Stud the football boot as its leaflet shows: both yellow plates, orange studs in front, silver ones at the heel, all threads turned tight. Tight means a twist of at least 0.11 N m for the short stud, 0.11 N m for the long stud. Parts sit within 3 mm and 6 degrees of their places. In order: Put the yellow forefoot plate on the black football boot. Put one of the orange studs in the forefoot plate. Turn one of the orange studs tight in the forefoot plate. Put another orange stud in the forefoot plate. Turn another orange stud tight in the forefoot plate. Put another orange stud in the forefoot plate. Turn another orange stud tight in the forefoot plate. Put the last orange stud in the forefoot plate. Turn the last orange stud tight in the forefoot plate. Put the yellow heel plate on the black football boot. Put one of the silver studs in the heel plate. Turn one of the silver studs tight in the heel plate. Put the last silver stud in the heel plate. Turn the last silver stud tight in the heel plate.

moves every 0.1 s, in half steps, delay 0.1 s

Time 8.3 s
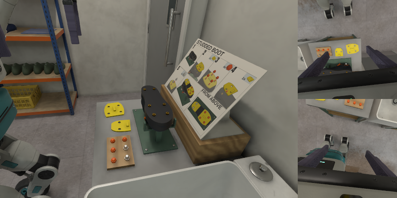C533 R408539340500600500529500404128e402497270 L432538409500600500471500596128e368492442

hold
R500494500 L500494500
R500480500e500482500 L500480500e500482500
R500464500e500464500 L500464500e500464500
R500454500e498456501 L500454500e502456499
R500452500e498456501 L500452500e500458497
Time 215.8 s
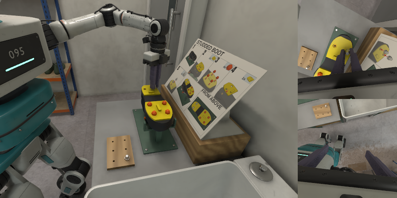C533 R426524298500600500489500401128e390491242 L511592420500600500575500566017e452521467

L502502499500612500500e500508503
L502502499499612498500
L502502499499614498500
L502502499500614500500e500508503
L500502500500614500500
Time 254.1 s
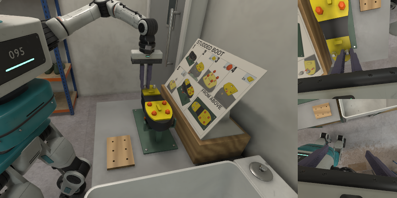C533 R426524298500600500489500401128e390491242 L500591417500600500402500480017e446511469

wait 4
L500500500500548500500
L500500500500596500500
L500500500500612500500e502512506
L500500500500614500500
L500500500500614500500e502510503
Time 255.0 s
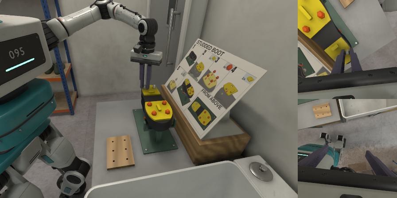C533 R426524298500600500489500401128e390491242 L499591417500600500407500537017e446513470

L500500500500612500500
L502500499500612500500
L502500499500612500500e503508500
L502500499500612500500
L502500499500614500500
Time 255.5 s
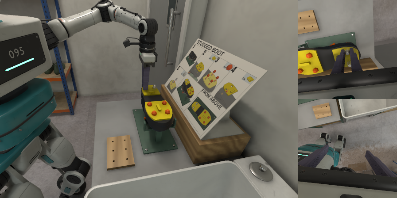C533 R426524298500600500489500401128e390491242 L499591418500600500489500599017e447517471

L502500499500614500500e500506503
L502500499499614498500
L502500499499614498500
L502500499499612498500e501508502
L502500499499612498500
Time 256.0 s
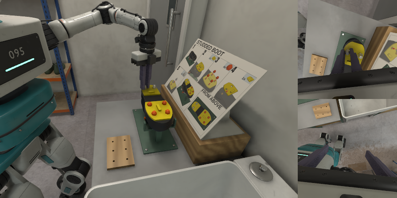C533 R426524298500600500489500401128e390491242 L499591418500600500584500555017e448520472

L502500499499614498500
L502500499499614498500e501506502
L502500499500612497500
L502500499500612497500
L500500500500614500500e501508502
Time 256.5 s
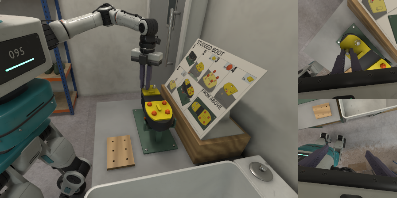C533 R426524298500600500489500401128e390491242 L500592418500600500588500452017e448522472

L500500500500614500500
L500500500500612500500e501508502
L500502500500612500500
L500502500500604500510e500502500
L500500500500564500500
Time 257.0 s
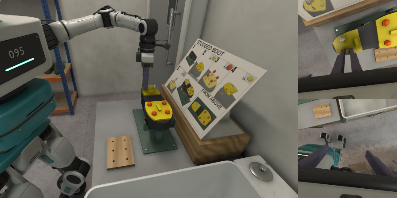C533 R426524298500600500489500401128e390491242 L500592418500600500498500400017e448524473

L500500500500522500500
hold
L500500500500498500500
L500490500500486500500
L500482500500470500500
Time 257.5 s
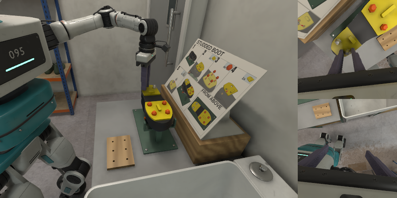C533 R426524298500600500489500401128e390491242 L500592417500600500470500405027e448524473

L500486500500438500500
L500494500500406500500
L500500500500394500500e497490500
L500500500500392500500
L499500498500392500500e497490500
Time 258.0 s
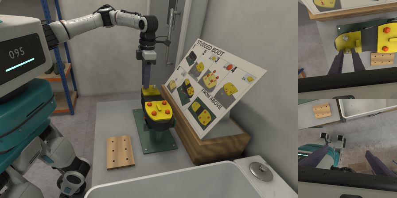C533 R426524298500600500489500401128e390491242 L500589418500600500535500406027e448522472

L500500500500392500500
L500500500500392500500
L500500500498392501500e497490500
L500500500498392501500
L500500500500392500500
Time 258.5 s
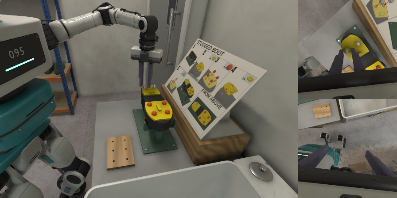C533 R426524298500600500489500401128e390491242 L500589418500600500599500484027e447520472

L500500500500392500500e498488497
L500500500500394500500
L500500500500394500500
L500500500498392501500e499488496
L500500500498392501500
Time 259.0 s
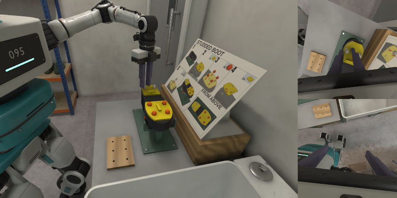C533 R426524298500600500489500401128e390491242 L500589417501600500564500576027e447518472

L500498500500392500500
L500500500500392500500e499488496
L500500500498392501500
L500500500498392501500
L500500500500392500500e498486494
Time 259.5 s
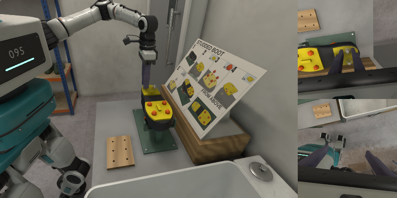C533 R426524298500600500489500401128e390491242 L500589417500600500466500594027e446515471

L500500500500392500500
L500500500500392500500e497486495
L500500500498394501500
L500500500498398501500e497486495
L500510500500424500500
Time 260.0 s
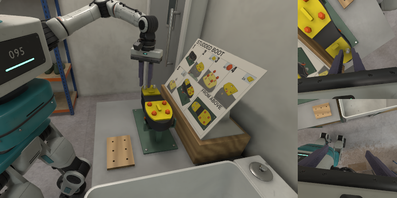C533 R426524298500600500489500401128e390491242 L500589418500600500402500519027e446511469

L500518500500456500473
L500516500500482500500
hold
hold
hold
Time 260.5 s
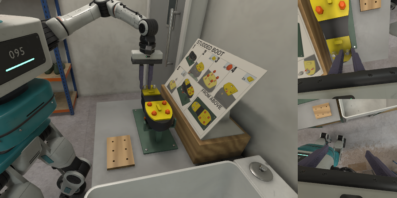C533 R426524298500600500489500401128e390491242 L499592418500600500402500479018e446511469

hold
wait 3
L502498499500548500500
L502498499499598498500e501510504
L502498499499614498500
L500500500500614500500
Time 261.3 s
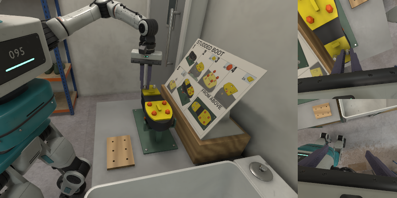C533 R426524298500600500489500401128e390491242 L500592418500600500401500516017e446512469

L500500500500614500500e502512506
L500500500500614500500
L500500500500614500500
L500500500500614500500e500508503
L500500500499616498500
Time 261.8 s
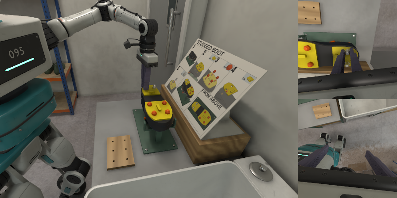C533 R426524298500600500489500401128e390491242 L500592418500600500470500595017e447516471

L500500500499616498500
L500500500500614500500e502510503
L500500500502614499500
L500500500502614499500e501506502
L500500500500614500500
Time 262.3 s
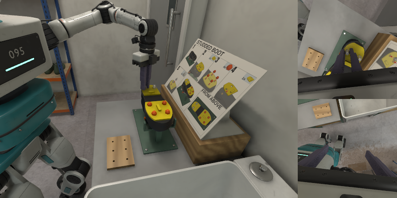C533 R426524298500600500489500401128e390491242 L500592417500600500572500570017e447519472

L500500500500616500500e501506502
L500500500502616499500
L500500500502614499500
L500500500500614500500e500508503
L500500500500614500500
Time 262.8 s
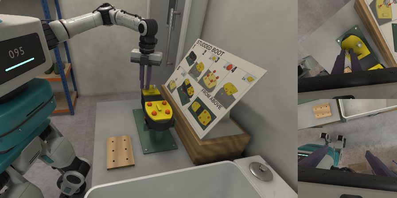C533 R426524298500600500489500401128e390491242 L499592417500600500594500467017e448522472

L500500500500614500500e500506503
L500500500500616500500
L500500500500608500500
L500500500500566500500
L500500500500524500500e497498502
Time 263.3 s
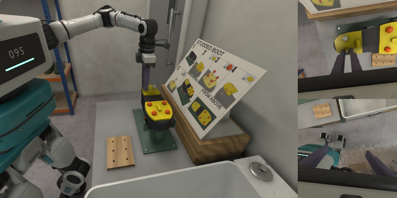C533 R426524298500600500489500401128e390491242 L499592418500600500516500401018e448524473

hold
hold
L500500500500502500510
L500500500500502500507
hold
hold
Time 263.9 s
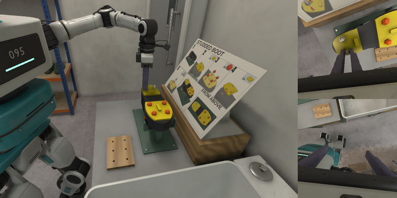C533 R426524298500600500489500401128e390491242 L500592418500600500506500400021e448524473

L500498500
L500486500
L503472500
L511466502
L520470503
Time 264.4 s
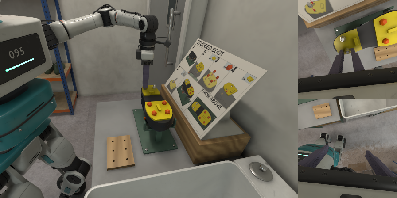C533 R426524298500600500489500401128e390491242 L500588418500600500505500400025e448523472

L533482508500502500500
L545492512500504500500
L541502510500504500500e514496482
L530508508
L516506506
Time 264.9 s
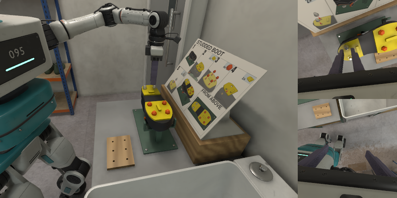C533 R426524298500600500489500401128e390491242 L510585420500600500503500400025e451521468

L504502502500502500500
hold
hold
L502510499500494500500
L502520499499490498500
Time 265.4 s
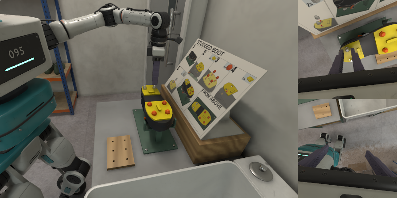C533 R426524298500600500489500401128e390491242 L511585420500600500503500400025e452522467

L500524500500492500500
L498522501500496500500
L500518500
L500514500500500500475
L500508500
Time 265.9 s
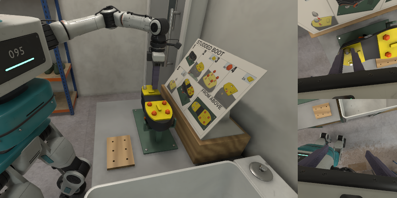C533 R426524298500600500489500401128e390491242 L511591420500600499508499400025e452524468

hold
hold
hold
hold
hold
hold
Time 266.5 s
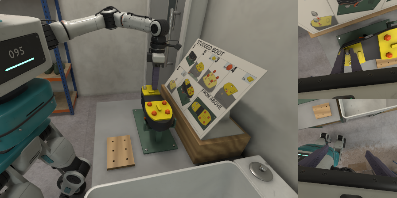C533 R426524298500600500489500401128e390491242 L511592420500600499508499400017e452524468

L499500498500504500500
L499500498500530500500
L500500500500552500500e500496497
L502500499500538500500
L502500499500514500500
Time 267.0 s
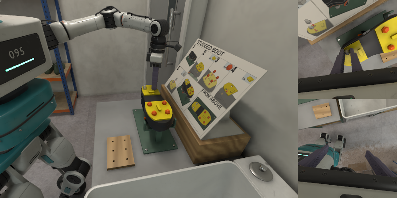C533 R426524298500600500489500401128e390491242 L511592420500600500485500401019e452524468

hold
hold
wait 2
L499500498499512498500
L499500498499522498500
L500500500500516500500
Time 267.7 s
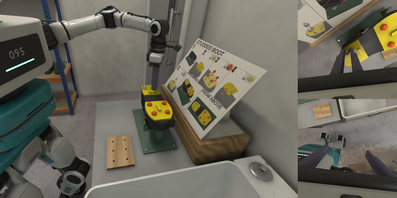C533 R426524298500600500489500401128e390491242 L511592420500600500479500402019e452524468

hold
L502500499500502500500
hold
hold
hold
L500500500500500500500
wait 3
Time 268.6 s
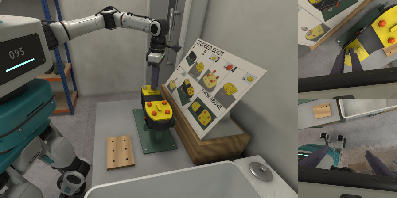C533 R426524298500600500489500401128e390491242 L511592420500600500472500404019e452524468

L500500500500500500510
L500500500500500500507
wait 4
L500498500
L500474500
L494442499500500500540
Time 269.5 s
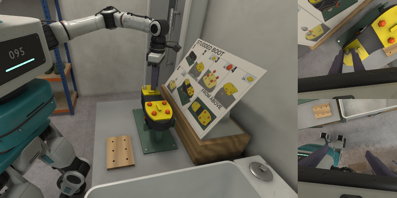C533 R426524298500600500489500401128e390491242 L511592420500600500472500404026e452524468

L474424499500496500540
L446420500500488500540
L417434501500476500540e457474536
L395454501500464500540e447480543
L387472500500460503540e445494547
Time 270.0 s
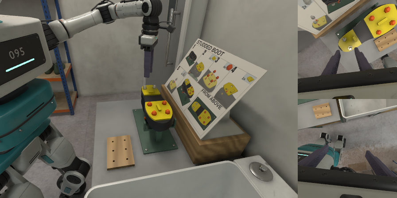C533 R426524298500600500489500401128e390491242 L500573420501600500482500402060e446518472

L387484500500464503540e449502542
L404492500500476503529e459504532
L428498500500486503500e472508523
L460502499e485502510
L484502499
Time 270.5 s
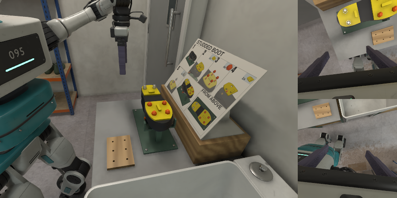C533 R426524298500600500489500401128e390491242 L473569420502600500509500400128e433518483

hold
hold
hold
hold
hold
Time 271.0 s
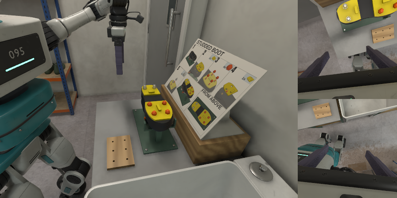C533 R426524298500600500489500401128e390491242 L471569420501600500510500400128e433518483

hold
hold
hold
hold
hold
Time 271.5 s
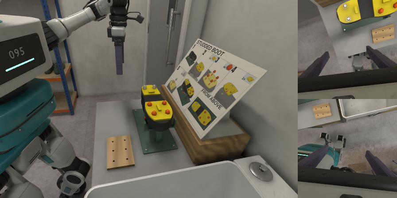C533 R426524298500600500489500401128e390491242 L471569420500600500510500400128e433518483

hold
hold
hold
hold
hold
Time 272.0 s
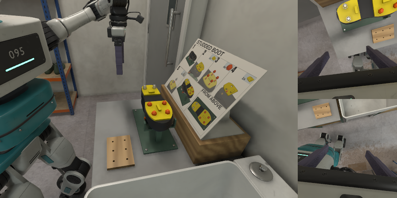C533 R426524298500600500489500401128e390491242 L471569420500600500510500400128e433518483

done
